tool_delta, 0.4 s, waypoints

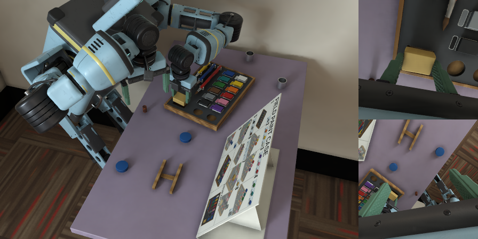R -100 736 827, 0 100 0, -90 0 -44, 110. L -1 1006 1112, 0 99 11, 84 6 -54, 53. Base. Camera 1060, -1 71 70, 100 1 0

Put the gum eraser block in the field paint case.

R500500500 L499500509501501500490 B500500500
